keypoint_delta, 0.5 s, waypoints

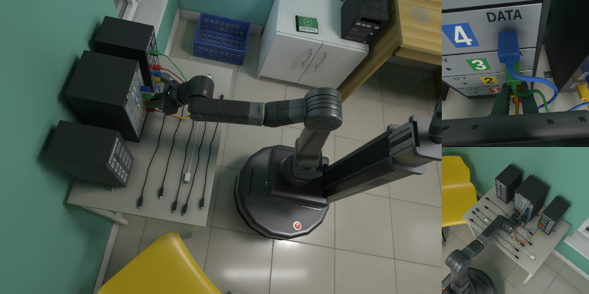R -152 872 503, -78 62 12, 15 0 99, 17. Base. Camera 1754, 11 93 36, 99 -11 0

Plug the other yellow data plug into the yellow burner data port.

R499498500498501486502501515 B499500500
